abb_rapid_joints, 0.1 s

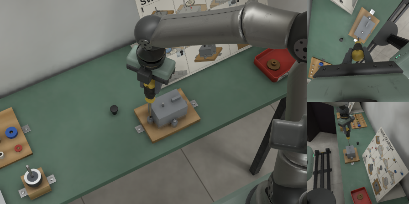R joints 29 21 58 113 -21 57 -87, 450 144 215, 1 0 -100, -81 -58 -1, 31. Torso joints 505. Camera -165 480 1331, 44 -25 -86, -47 -88 1
MoveAbsJ [29.1,20.5,57.9,113.4,-21.3,56.7,-86.8], vmax, fine, tool0;
g_MoveTo 31.3;
Set_torso [504.5];

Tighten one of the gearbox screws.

MoveAbsJ [25.2,19.6,52.9,113.6,-19.5,55.5,-71.2], vmax, fine, tool0;
g_MoveTo 25.0;
